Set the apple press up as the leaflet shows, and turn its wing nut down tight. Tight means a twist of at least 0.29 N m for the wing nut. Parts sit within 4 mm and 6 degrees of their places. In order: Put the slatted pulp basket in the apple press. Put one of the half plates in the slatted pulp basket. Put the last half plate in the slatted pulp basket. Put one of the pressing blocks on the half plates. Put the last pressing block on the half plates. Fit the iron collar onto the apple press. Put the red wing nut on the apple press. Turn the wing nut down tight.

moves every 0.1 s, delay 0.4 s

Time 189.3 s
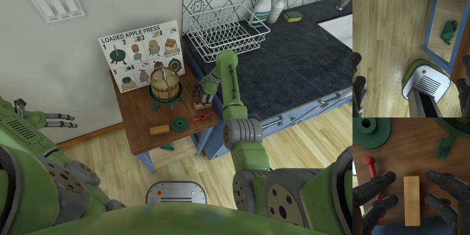C562 R530670368467594493478500597039t518473647i518527647m482527647r482473647e550612295 L379643311504599515587490548126t518574647i518426647m482426647r482574647e434608259 E500562

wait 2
R500509498
R499519498
R498521498
R498518499
R499517499
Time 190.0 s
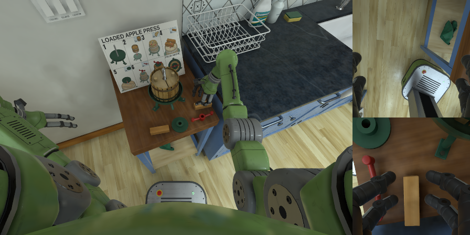C562 R529671368467594493478500597039t518473647i518527647m482527647r482473647e550612295 L379643311504599515587490548126t518574647i518426647m482426647r482574647e434608259 E500562

R499514499
R500508498
hold
R500499499
Rt500503500i500496500m500497500r500503500
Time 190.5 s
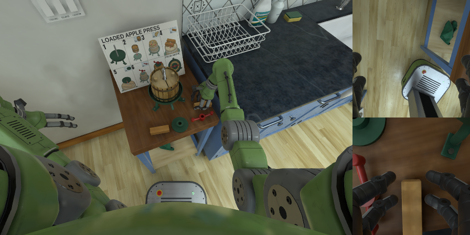C562 R528682368467594492478500597039t518473647i518527647m482527647r482473647e549616295 L379643311504599515587490548126t518574647i518426647m482426647r482574647e434608259 E500562

Rt500506500i500494500m500495500r500508500
Rm500495500r500505500
R501499499t500506500i500494500m500495500r500505500
Rt500505500i500495500m500495500r500505500
Rt500503499i500496499m500496499r500504499
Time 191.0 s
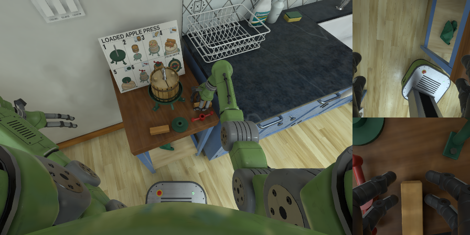C562 R528682368467594493478500597033t518475647i518524647m482525647r482475647e549616295 L379643311504599515587490548126t518574647i518426647m482426647r482574647e434608259 E500562

Rt500509496i500485494m500484494r500516494
Rt500515493i500476489m500474489r500526489
Rt500514493i500478489m500473488r500526488
Rt500507497i500489495m500475490r500524490
Rt500501500i500499500m500481493r500519493
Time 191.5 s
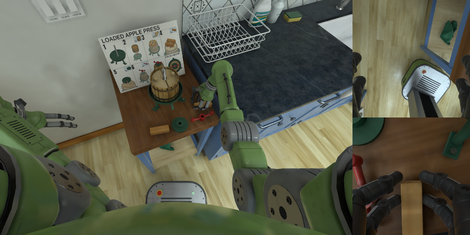C562 R528682368467594493478500597016t518484646i518515646m482521647r482480647e549616295 L379643311504599515587490548126t518574647i518426647m482426647r482574647e434608259 E500562

Rt500494502i500508503m500491497r500509497
Rt500491503i500513505m500496499r500504499
R501497499t500492503i500513505m500496500r500503500
R501488499t500496502m500494500r500504500
R500477499t500499502m500493500r500505500
R497469498500499500500i500501501m500492499r500507499
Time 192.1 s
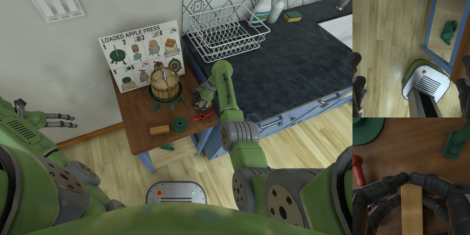C562 R528682368467594493478500597007t518487644i518509643m482521646r482480646e549616295 L379643311504599515587490548126t518574647i518426647m482426647r482574647e434608259 E500562

R493464497r500508499
R488460496500498500500m500492498r500509498e495491502 Le500499501
R482458494499497500500m500491498e493489502
R478456494499497500500m500490497r500510497e491482504 Le500500500
R477455495499497500500r500511497
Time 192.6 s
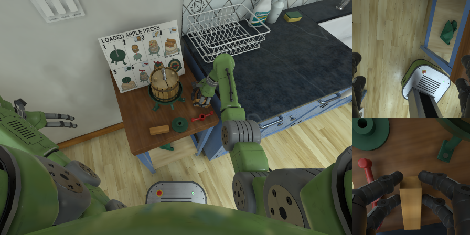C562 R527669367467594493477499597019t518482647i518517647m482521648r482479648e549612294 L379643311504599514587490548126t518574647i518426647m482426647r482574647e434608259 E500562

R474458497499497500500m500489496r500511496
R470460500500497500500m500488496r500512496
R467462503r500513496
R464466506499498501500m500487495r500513495
R461470510499498501500r500514495
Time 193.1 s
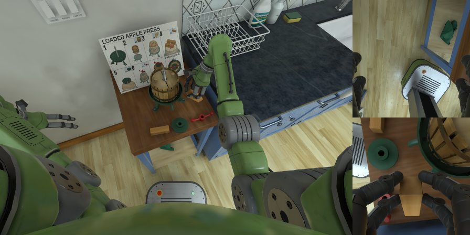C562 R515648365468594491472500596019t518483647i518517647m482520648r482479648e544603295 L379644311504599514587490548126t518574647i518426647m482426647r482574647e434609259 E500562

R461474512500498500500m500486495
R460480513501498500500m500486495r500515495
R461486513501497501500m500485494r500516494e478485520
R468494510501497501500e481491517
R478500507501497501500m500484494r500517494e486496512 Le499500501
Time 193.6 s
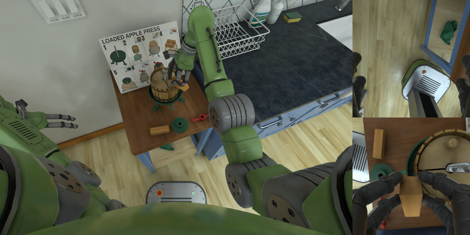C562 R494630370468594489468500595019t518483647i518517647m482520648r482479648e534589304 L379644311504599515587490548126t518574647i518426647m482426647r482574647e435609258 E500562

R489501503m500483494r500517494e493499506
R498500500r500518493e498502502
Rm500482493
Rm500481493
Rr500519493
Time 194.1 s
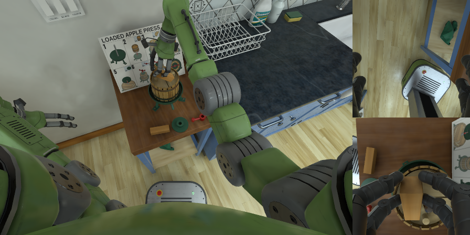C562 R479626375469594487463500593019t518483647i518517647m482521647r482480647e526582311 L379643311504599514587490548126t518574647i518426647m482426647r482574647e435608258 E500562

R501502499m500480493r500519492
R501507498500499500500m500480492r500520492
R502511498m500479492
R502512498r500521492
R502513498m500478492
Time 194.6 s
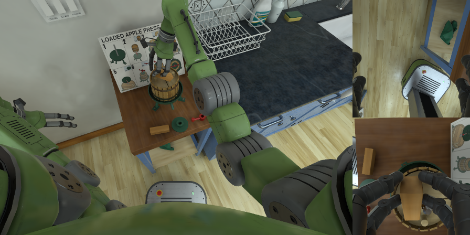C562 R479626375468594488464499593019t518483647i518517647m482520647r482480647e525583311 L379643311504599515587490548126t518574647i518426647m482426647r482574647e435607258 E500562

R501514498m500477491r500522491
R501514499
R501513499m500476491
R501512499r500523491
R501509499m500475490r500523490
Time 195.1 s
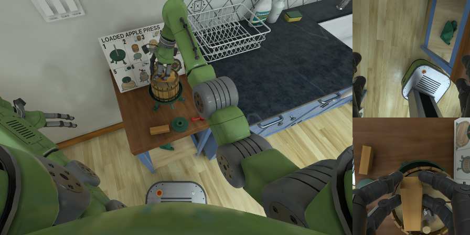C562 R479633375468594488463500593019t518483647i518517647m482520647r482480647e526587311 L379642311504599515587490548126t518574647i518426647m482426647r482574647e435607259 E500562

R501507498r500524490
Rm500475490
Rm500474490r500524490
Rm500474489r500525490
Rm500473489
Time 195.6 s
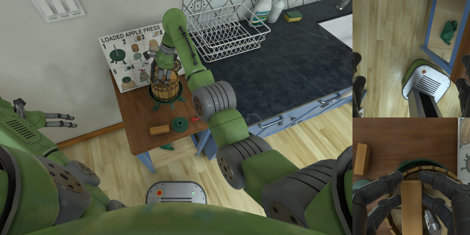C562 R479639375468594488463500593019t518483647i518517647m482520647r482481647e526590310 L379643311504599515587490548126t518574647i518426647m482426647r482574647e435607258 E500562

Rt500496500i500504500m500476490r500522491
Rt500492500i500509500m500482491r500516492
R501501499500500500500m500483491r500515492
Rm500484491r500514492
Rm500485492r500513493
R501499498m500486494
Rm500488495r500512496
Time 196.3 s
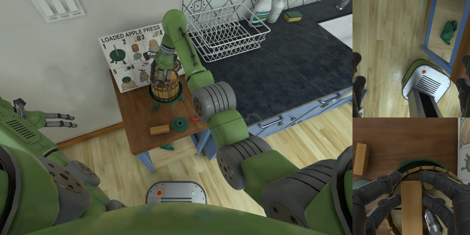C562 R479640375469594488463500593029t518477647i518522647m482520646r482480646e526591310 L379643311504599515587490548126t518574647i518426647m482426647r482574647e435607259 E500562

Rm500489496r500511497
Rm500490496
Rm500491497r500510498
Rm500492498r500509498
Rm500493499r500508499
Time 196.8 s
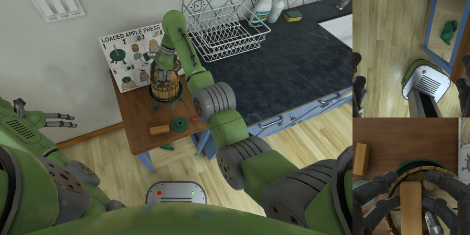C562 R479640374469594488463500593036t518475647i518526647m482520644r482479644e526591310 L379642311504599515587490548126t518574647i518426647m482426647r482574647e435607258 E500562

Rm500494499r500507499
Rm500494499
R501499499m500495499r500505499
Rm500496499r500504499
Rm500497500
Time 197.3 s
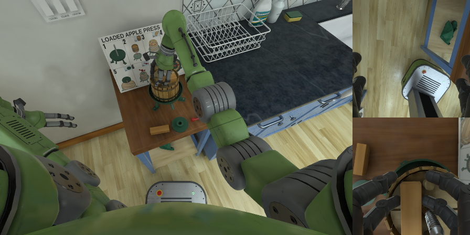C562 R479640375469594488463500593036t518475647i518526647m482521645r482479645e526591310 L379643311504599515587490548126t518574647i518426647m482426647r482574647e435607258 E500562

Rr500503500
Rm500498500r500502500
Rm500499500r500501500
Rr500501500
Rm500501500r500499500
hold
Rm500501500r500498500
Rm500502500r500497500
Rm500503501
hold
Rm500502500
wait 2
R501488498500501500500
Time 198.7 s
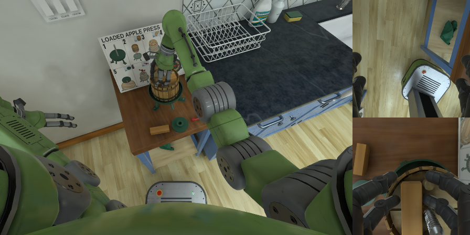C562 R479640375469594488463500593036t518475647i518526647m482526647r482475646e526591310 L379643311504599515587490548126t518574647i518426647m482426647r482574647e435607258 E500562

R500478495500504501500
R495480486499512503500
R491486478498519505500
R490492473499524507500
R491499472499526507500
R495509472499527507500
R500518474500527508500
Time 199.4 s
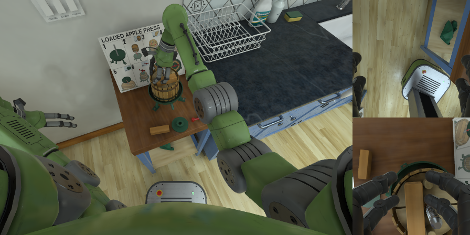C562 R477633371465593492475499597036t518475647i518526647m482526646r482475646e527591304 L379643311504599514587490548126t518574647i518426647m482426647r482574647e435607258 E500562

R503525475501527508500
R504527475502526507500
R505528475503526507500
R505529474503527506500
R505529474504527506500
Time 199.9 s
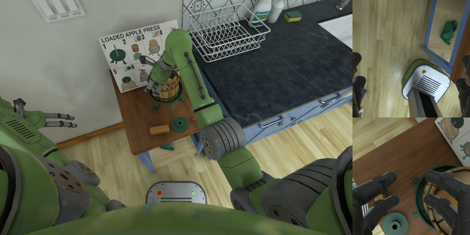C562 R474637358453587513525499597036t518475647i518526647m482526646r482475646e534607280 L379643311504599514587490548126t518574647i518426647m482426647r482574647e435607259 E500562

R505527475505526505500t500497499i500502499m500502500r500497500
R504520481504519504500t500492499i500507499m500507500r500492500
R502512487503512502500t500487500i500513500m500513500r500487500
R502509491502509501500t500484500i500517500m500517500r500483500
R502510491502509501500t500483500i500518500m500518500r500482500
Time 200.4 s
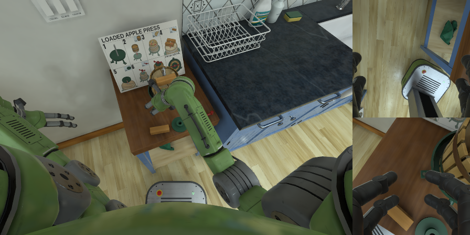C562 R476652345457580542570499572036t518474647i518526647m482526646r482475646e545620254 L379643312504599514587490548126t518574647i518426647m482426647r482574647e434607259 E500562

R502510491502509502500t500482500i500519500m500519500r500481500
R502509490502509502500t500482500i500519500m500519500r500481500
R502508490502508501500t500487500i500514500r500486500
R502507492502507501500
R501507493502507501500t500497500
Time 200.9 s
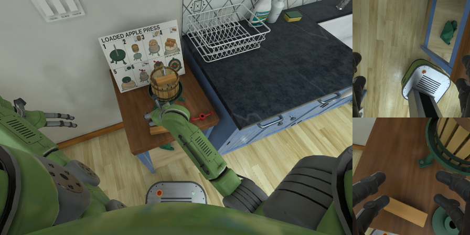C562 R477659339466576555584499554076t518454647i518546647m482546647r482454647e549622247 L379643312504599514587490548126t518574647i518426647m482426647r482574647e434608259 E500562

R501507493502507500500t500499500
R502507492501506500500
R502507493501506501500
R502505494502505501500
R501504495501504501500
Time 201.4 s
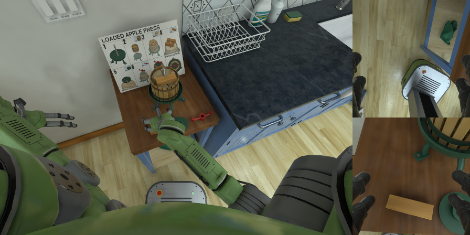C562 R478663336472573562591500541109t518438647i518562647m482562647r482438647e552623245 L379643312504599515587490548126t518574647i518426647m482426647r482574647e434608259 E500562

R501503496501504500500
R501503496501504500500
R501503496501503500500
R501502496501503500500
R501501497
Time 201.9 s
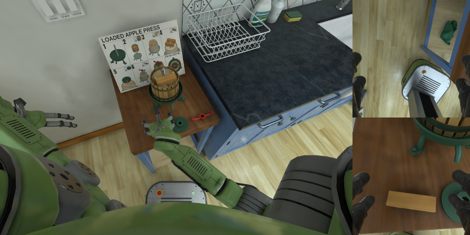C562 R478666333478572566595500532109t518437647i518562647m482562647r482438647e553624244 L379643312504599515587490548126t518574647i518426647m482426647r482574647e434608259 E500562

hold
hold
R501510501
R500520503
R499521504
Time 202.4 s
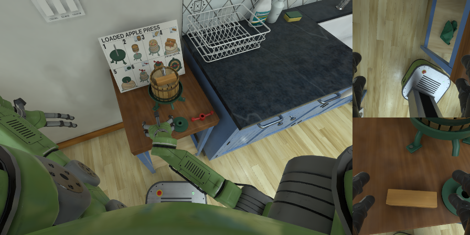C562 R479668332481571568596499527109t518437647i518562647m482562647r482438647e553625244 L379643312504599515587490548126t518574647i518426647m482426647r482574647e434608259 E500562

R500519503
R500516502
R500514502
R500508501
hold
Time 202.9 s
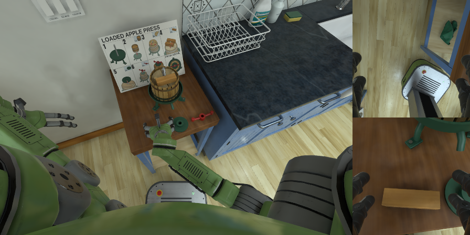C562 R478675333482571568596499527109t518437647i518562647m482562647r482438647e552627245 L379643312504599515587490548126t518574647i518426647m482426647r482574647e434608259 E500562

hold
Rt500504500i500498500m500498500r500503500
Rt500509500i500492500m500492500r500508500
Rt500506500i500499500m500499500r500501500
Rt500508501i500488502m500488502r500512502
Rt500517500i500472500m500473500r500528500
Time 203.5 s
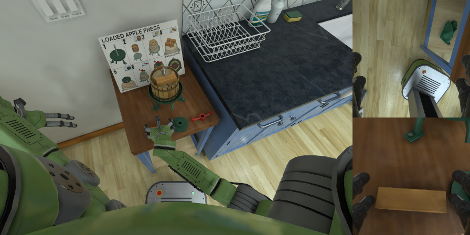C562 R478680334481571568596499527108t518438647i518562647m482561647r482438647e551628246 L379643312504599515587490548126t518574647i518426647m482426647r482574647e434608259 E500562

Rt500528498i500456495m500456495r500544495
R501500499t500525497i500461493m500455493r500545493
Rt500514498i500479496m500457494r500543494
Rt500479501i500531502m500496499r500504499
Ri500537504
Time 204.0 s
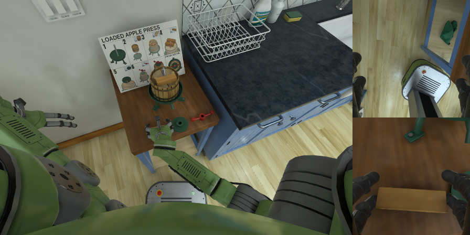C562 R478680334481571568596499527057t518461647i518533647m482554648r482446647e551628246 L379643312504599515587490548126t518574647i518426647m482426647r482574647e434608259 E500562

Rm500495499r500505499
Rm500493499r500507499
Rm500492500r500508500
R500497500m500491500r500509500
R500487500m500490500r500510501
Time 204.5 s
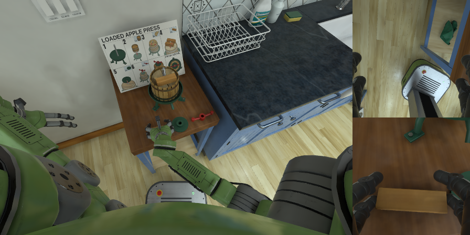C562 R478681334481571568596499527080t518451647i518546647m482555646r482445646e551628245 L379643312504599515587490548126t518574647i518426647m482426647r482574647e434608259 E500562

R498476503m500489500r500511501
R491470511m500488501
R484467520m500488501r500512501
R480464526m500487501r500513501
R478464528m500486501r500514501
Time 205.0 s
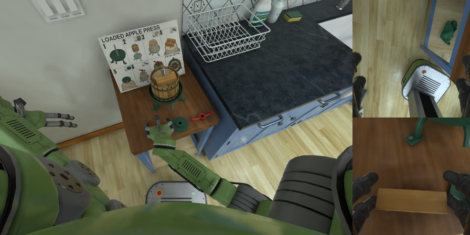C562 R477675335481571568596499527085t518449647i518550647m482555645r482445646e551627246 L379643312504599515587490548126t518574647i518426647m482426647r482574647e434608259 E500562

R477464528r500515501
R478464528m500485501r500516501
R478463528m500484501r500517501
R478463528m500483501r500517501
R480464528500499501500m500482501r500518501
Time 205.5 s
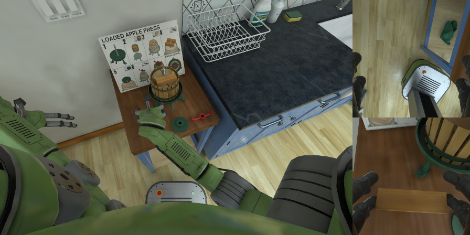C562 R466657349482571568596499527085t518449647i518550647m482555646r482445646e537622257 L379643312504599515587490548126t518574647i518426647m482426647r482574647e435608259 E500562

R482464529m500481501
R489468534500499500500m500480501r500519501
R497472539500497500500m500480500r500520500
R509480541500496501500m500479500
R521485542501495501500r500521500
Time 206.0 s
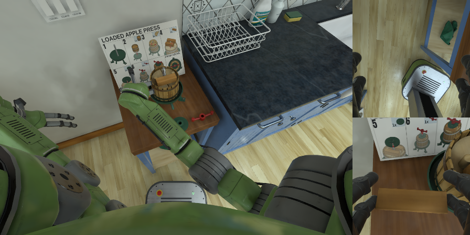C562 R454638365481571568596500527085t518449647i518550647m482555646r482446646e522612272 L379643312504599515587490548126t518574647i518426647m482426647r482574647e435608259 E500562

R533492536501494500500m500478500r500522500
R541497528501494501500m500477500r500523500
R545501517500494501500m500477499
R546503508500494500500m500476499r500524499
R539504503501495500500m500475499r500525499
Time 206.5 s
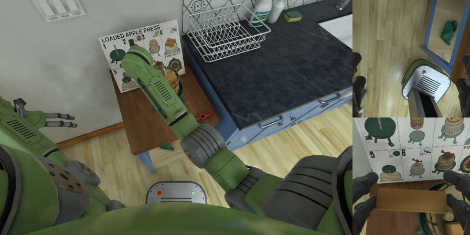C562 R461628387476571566594499535085t518449647i518550647m482554646r482445646e521605286 L379643311504599515587490548126t518574647i518426647m482426647r482574647e435607258 E500562

R527503501501496500500r500526499
R514501501500498500500m500474499
R505500500r500527499
Rm500473498r500528498
Rm500472498
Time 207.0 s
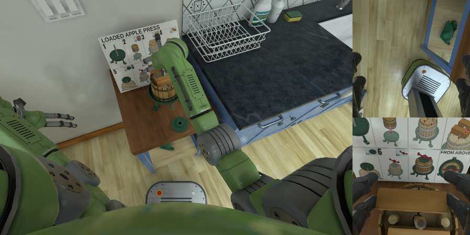C562 R481630393469570564590500544085t518449647i518550647m482554646r482446646e531608286 L379642311504599515587490548126t518574647i518426647m482426647r482574647e434607259 E500562

Rr500529498
R501503499m500471498r500529498
R501509499500501499500r500530498
R500512499m500470498r500531498
R500513500m500469497
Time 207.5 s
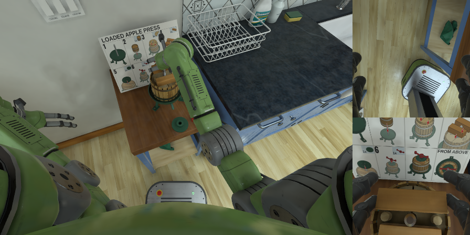C562 R482630393469571563590500545086t518449647i518550647m482554646r482446646e532608286 L379643311504599515587490548126t518574647i518426647m482426647r482574647e435607259 E500562

R501513499r500532497
R501512499m500468497
R501508498r500533497
Rm500467497r500534497
Rm500466497
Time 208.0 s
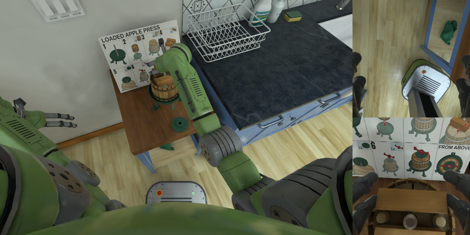C562 R482636393470571564590499544086t518449647i518550647m482554646r482446646e532610285 L379643311504599515587490548126t518574647i518426647m482426647r482574647e435607259 E500562

Rm500466496r500535496
Rt500497500i500504500m500468497r500532497
Rt500491500i500509500m500474500r500527500
Rt500486500i500514500m500480503r500520503
Ri500512500m500483504r500518504
Rm500485504r500516504
Rt500498500m500487503r500513503
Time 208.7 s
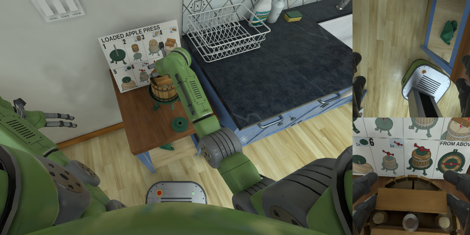C562 R482639393470571564590499544089t518447647i518552647m482554646r482446646e532611284 L379643311504599515587490548126t518574647i518426647m482426647r482574647e435607259 E500562

Rm500489502r500511502
Rm500491501r500509501
Rm500493501r500507501
R501501500m500495501r500505501
Rm500497500r500503500
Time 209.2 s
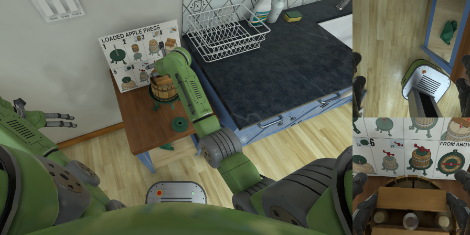C562 R482638393470571564590499544116t518434647i518566647m482555650r482445650e532611285 L379643312504599515587490548126t518574647i518426647m482426647r482574647e434608259 E500562

Rm500499500r500501500
Rm500501499r500499499
Rm500502499r500497499
Rm500504499r500496499
Rm500505498r500494498
Rm500507498r500493498
Rr500492498
Rm500504499r500491498
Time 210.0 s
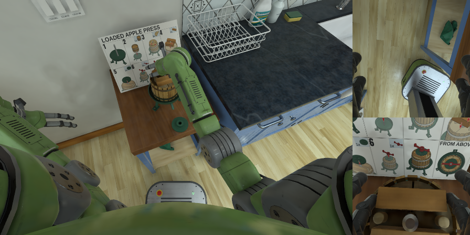C562 R482639393470571564590499544116t518434647i518566647m482557649r482443649e532611285 L379643311504599515587490548126t518574647i518426647m482426647r482574647e435607259 E500562

Rr500490498
Rr500489497
Rm500501500r500488497
Rr500487497
Rr500487497
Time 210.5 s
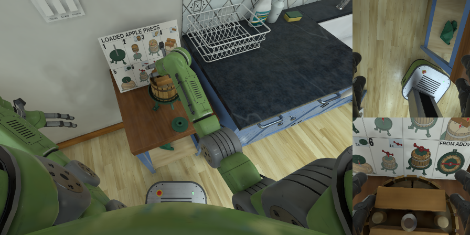C562 R482639393470571564590499544116t518434647i518566647m482565647r482440648e532611285 L379642311504599515587490548126t518574647i518426647m482426647r482574647e434607259 E500562

R499499498r500486496
R501491495499501500500r500486496
R505479490498501499500r500501500
R512476478495501498500r500506502
R518480465491501496500t500502500i500499500m500498500r500507502
R520492463488501495500t500508500i500493500m500493500r500510501
R517503467488500495500t500511500i500489500m500488500r500513501
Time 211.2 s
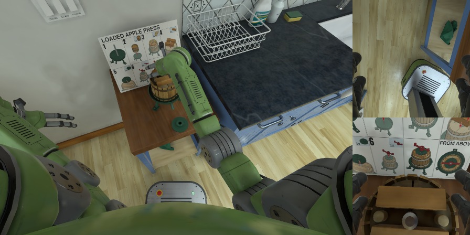C562 R483636392471572563590499543116t518434647i518566647m482566647r482426644e532610284 L379643311504599514587490548126t518574647i518426647m482426647r482574647e435607259 E500562

R514512471488500495500t500509500i500489500m500488500r500513501
R512517474488501495500t500506500i500489500m500488500r500513500
R511521476489501495500t500504500i500489500m500488500r500512500
R510525477490501495500t500504500i500489500m500488500r500511500
R510527477490501495500t500506500i500489500m500488500r500512500
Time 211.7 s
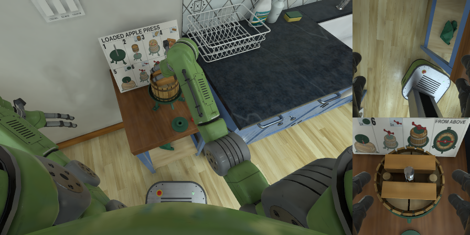C562 R491632375477583550590499543099t518443647i518558647m482557647r482441647e535607278 L379642312504599515587490548126t518574647i518426647m482426647r482574647e434607259 E500562

R510526478490500496500t500508500i500488500m500488500r500512500
R509526478490500496500t500509500i500488500m500488500r500512500
R509527478490501496500t500509500i500488500m500488500r500512500
R509527479490501496500t500509500i500489500m500495500r500510500
R509528479490501496500t500512500i500495500m500495500r500505500
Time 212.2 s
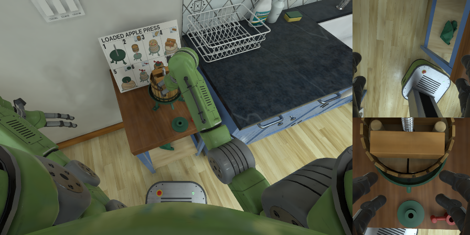C562 R496645362486593534591499541075t518451647i518542647m482539647r482459647e537607273 L379643312504599515587490548126t518574647i518426647m482426647r482574647e434607259 E500562

R509526480491501496500t500512500i500496500r500504500
R509524480491500496500t500502499i500495499m500495499r500505499e501505499
R508522482492500497500t500509497i500483495m500483495r500517495e500505499
R507519485493501497500t500504500i500499500m500499500r500501500e500504500
R506516487494501497500t500509499i500492498m500492498r500508498
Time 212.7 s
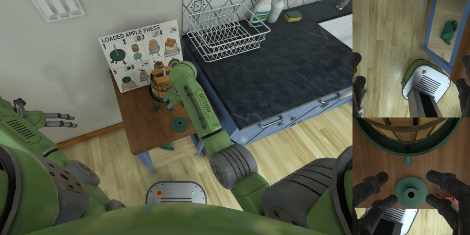C562 R501660350493598516592500540045t518467647i518527647m482527647r482472647e538609271 L379643312504599515587490548126t518574647i518426647m482426647r482574647e434607259 E500562

R504513489496500498500t500500501i500508502m500508502r500492502
R503508493497500499500t500499501
Rm500507502
hold
hold
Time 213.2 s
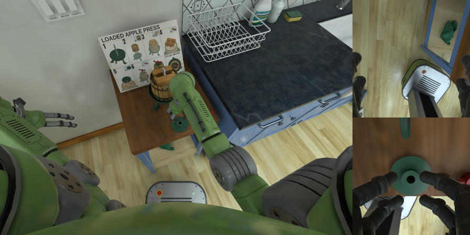C562 R505671342499600503592499539026t518477646i518518645m482518645r482482645e538611270 L379642312504599515587490548126t518574647i518426647m482426647r482574647e434607259 E500562

R501509499
R501518499
R501520500
R501518500
R502517499
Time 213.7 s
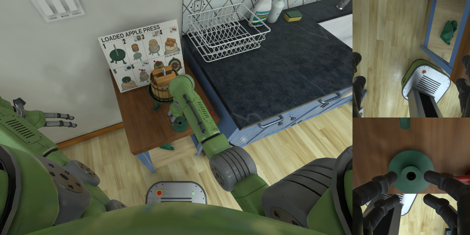C562 R505672341500600502592500539034t518475647i518525646m482525647r482475646e538611270 L379642312504599515587490548126t518574647i518426647m482426647r482574647e434607259 E500562

R501515498
R501508499
hold
hold
Rt500503500i500498500m500497500r500502500
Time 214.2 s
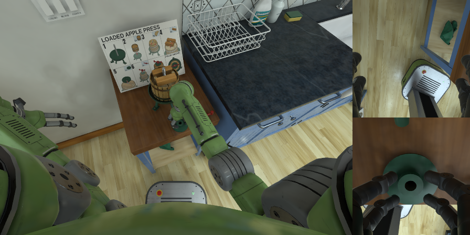C562 R505683341500600501592500539034t518475647i518525646m482525647r482475646e538615270 L379642312504599515587490548126t518574647i518426647m482426647r482574647e434607259 E500562

Rt500509500i500492500m500492500r500507500
Rt500512500i500489500m500488500r500511500
Rt500507500i500489500m500489500r500511500
Rt500506497i500492497m500491497r500509497
Rt500515492i500481490m500479489r500520490
Rt500521488i500473484m500471483r500528484
